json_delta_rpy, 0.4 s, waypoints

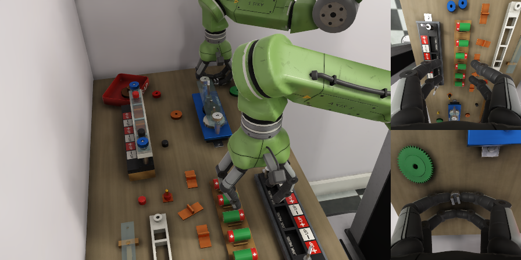R 375 -396 -2, 1 0 -100, 100 -1 1, 13, tips 18 -15 131, 18 15 131, -18 6 131, -18 -6 131. L 426 165 150, 0 0 -100, 100 0 0, 55, tips 18 36 146, 18 -36 146, -18 -36 147, -18 36 146. Base. Camera 587 585 683, -11 -74 -66, -98 17 -3

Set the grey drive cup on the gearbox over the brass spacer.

{"right": {"position": {"x": -0.1, "y": -0.2, "z": 8.7}, "grip": 0.00, "thumb": {"thumb_x": 0.0, "thumb_y": 9.4, "thumb_z": -5.4}, "index": {"index_x": 0.0, "index_y": -13.6, "index_z": -6.6}, "middle": {"middle_x": 0.0, "middle_y": -14.3, "middle_z": -8.4}, "ring": {"ring_x": 0.0, "ring_y": 12.7, "ring_z": -8.7}}, "left": {"position": {"x": 0.1, "y": -0.1, "z": 0.0}, "rotation": {"roll": -0.1, "pitch": 0.0, "yaw": 0.0}, "thumb": {"thumb_x": 0.0, "thumb_y": -0.3, "thumb_z": 0.0}, "middle": {"middle_x": 0.0, "middle_y": -0.3, "middle_z": 0.0}}, "base": {"forward": 0.0, "left": -0.1, "turn_left": 0.0}}
